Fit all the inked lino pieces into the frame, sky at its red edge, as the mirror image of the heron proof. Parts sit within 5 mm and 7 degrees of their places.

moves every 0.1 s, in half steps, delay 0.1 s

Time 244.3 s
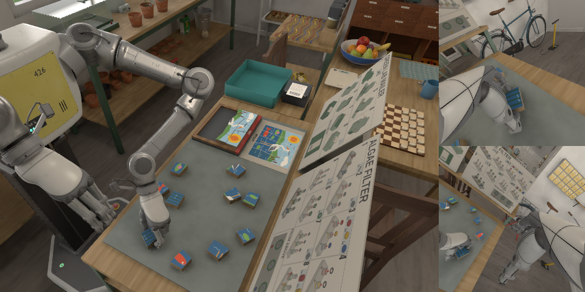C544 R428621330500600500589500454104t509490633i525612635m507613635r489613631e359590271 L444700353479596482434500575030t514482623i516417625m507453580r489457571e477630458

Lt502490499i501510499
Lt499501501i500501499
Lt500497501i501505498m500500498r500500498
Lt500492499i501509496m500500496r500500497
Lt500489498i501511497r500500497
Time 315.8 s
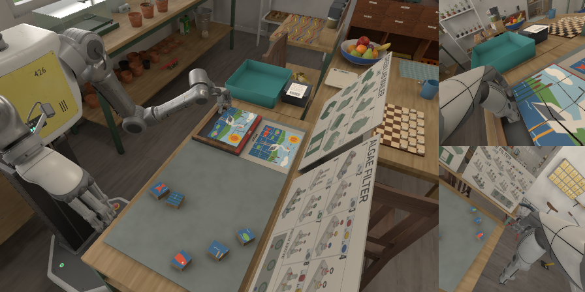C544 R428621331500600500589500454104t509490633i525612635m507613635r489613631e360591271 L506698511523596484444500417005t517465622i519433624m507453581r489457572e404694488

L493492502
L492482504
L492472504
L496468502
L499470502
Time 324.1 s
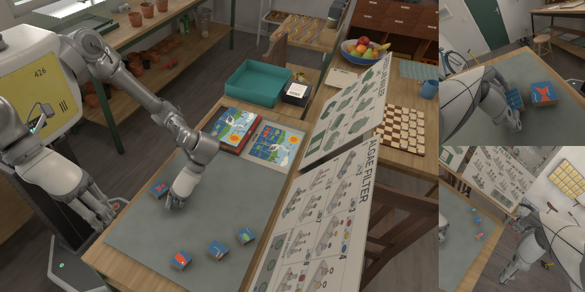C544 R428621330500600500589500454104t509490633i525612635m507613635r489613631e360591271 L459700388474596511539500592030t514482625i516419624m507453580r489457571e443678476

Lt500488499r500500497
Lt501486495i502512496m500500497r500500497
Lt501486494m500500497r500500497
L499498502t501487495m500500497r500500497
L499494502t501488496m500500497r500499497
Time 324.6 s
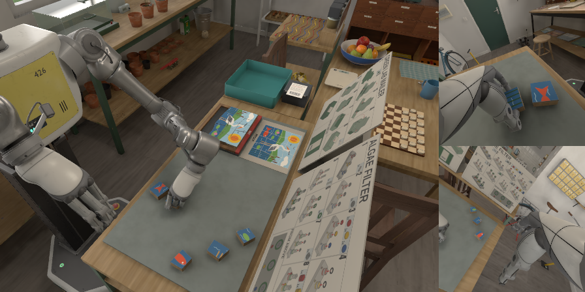C544 R428621330500600500589500454104t509490633i525612635m507613635r489613631e360591271 L459700388474596511539500592028t515480623i517419624m507453574r489457566e443678476

L499478502t500488498m500500497r500499497
L499458502t500488498m500500497r500499497
L500448506500498500500t500488498m500500497r500499497
L502450510500494500500t501488498m500500497
L506462521500488500500t501488498m500499498r500499498e518482528
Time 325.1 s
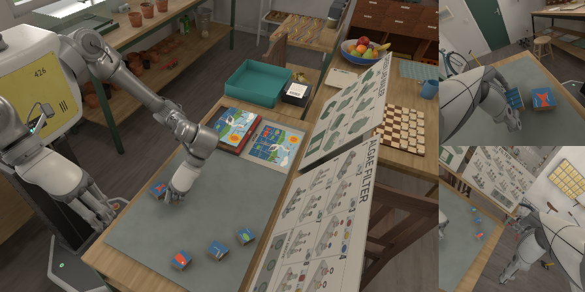C544 R428621330500600500589500454104t509490633i525612635m507613635r489613631e360591271 L459691389474596511537500593028t514481623i517420624m507453570r489455561e446676476

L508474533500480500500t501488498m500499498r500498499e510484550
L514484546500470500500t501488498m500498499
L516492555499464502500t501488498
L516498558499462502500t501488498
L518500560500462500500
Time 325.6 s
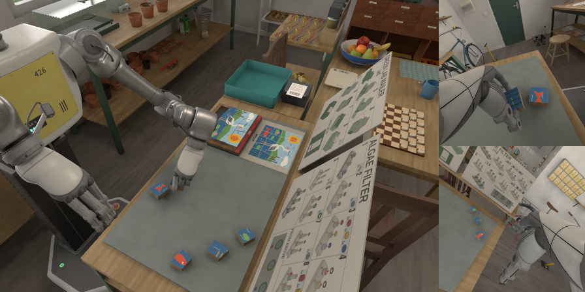C544 R428621331500600500589500454104t509490633i525612635m507613635r489613631e359591271 L463687400472596503512500599029t514481623i517420624m507451568r489453560e442675491

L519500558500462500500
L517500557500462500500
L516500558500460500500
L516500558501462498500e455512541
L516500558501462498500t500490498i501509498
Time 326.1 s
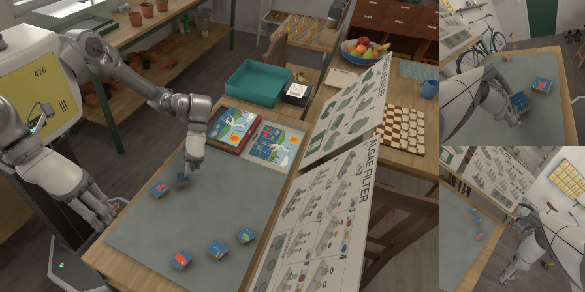C544 R428621331500600500589500454104t509490633i525612635m507613635r489613631e359591271 L468687414473596493477501597013t516470621i519431621m507451568r489453560e431678505

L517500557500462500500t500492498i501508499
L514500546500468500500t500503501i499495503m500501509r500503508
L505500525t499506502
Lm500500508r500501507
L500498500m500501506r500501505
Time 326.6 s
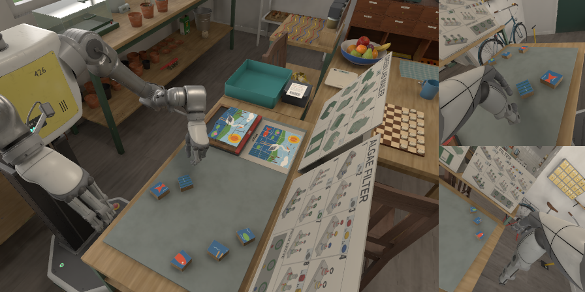C544 R428621331500600500589500454104t509490633i525612635m507613635r489613631e360591271 L471688423475596487457501590014t516470622i518428623m507452576r489456568e423679511

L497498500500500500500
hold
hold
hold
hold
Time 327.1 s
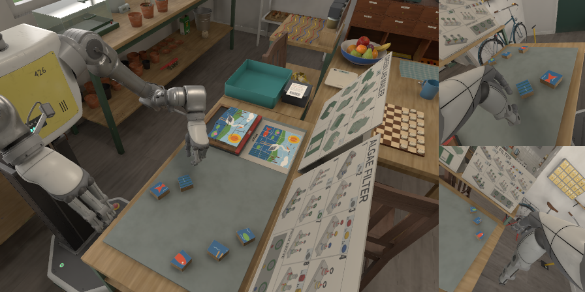C544 R428621331500600500589500454104t509490633i525612635m507613635r489613631e360591271 L470688423475596487457501590014t516471622i518427623m507453580r489457571e423679511

L500502494t500501500i500499500
L495510469500502500500t499505500i499496500
L488520440501504498500t499508500i499493500
L484526429503504500500t498510501i498490501
L486522436t498511505i499489505
L491512464500502500500t498507504
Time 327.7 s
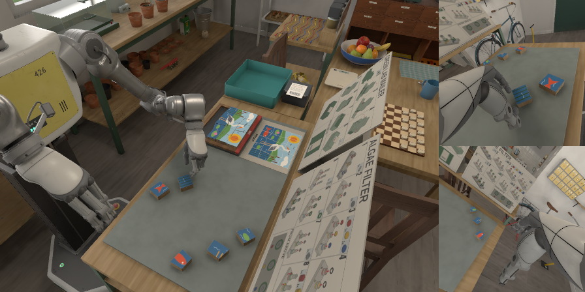C544 R428621331500600500589500454104t509490633i525612635m507613635r489613631e360591271 L469692411474596490459499591027t515479622i516419624m507453580r489457571e425682502

L495502488
Lt500501501
Lt500501501
L499500502
Lt500501500
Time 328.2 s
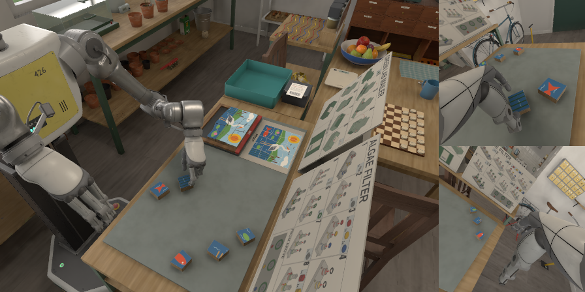C544 R428621331500600500589500454104t509490633i525612635m507613635r489613631e360591271 L468693408475596489460499592035t513485627i516413628m507453580r489457571e425683500

hold
hold
L494506498
L490514494
L487518491
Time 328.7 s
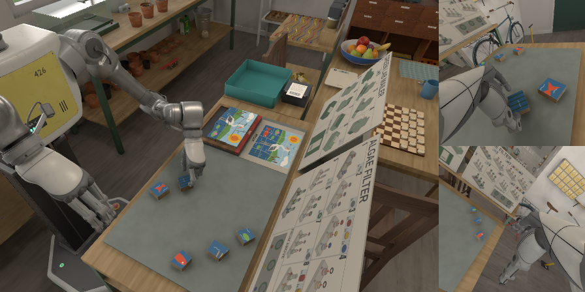C544 R428621331500600500589500454104t509490633i525612635m507613635r489613631e360591271 L467695407474596489460499592036t513486627i516413628m507453580r489457571e424683500

L487520491
L492522494
L496522499e487508491
L499514502
hold
